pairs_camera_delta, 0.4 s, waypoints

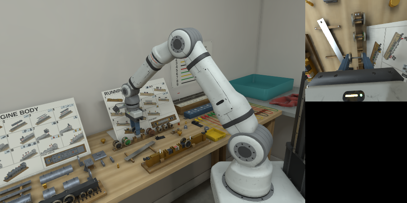R -88 152 1020, 8 94 33, -54 -23 81, 38. Base. Camera 1403, -9 -94 -33

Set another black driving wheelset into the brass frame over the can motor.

position x=+128 y=+23 z=-102 rotation rx=-0.1 ry=+0.0 rz=+0.0 grip=-10 | base forward=+0 left=+0 turn_left=+0.0
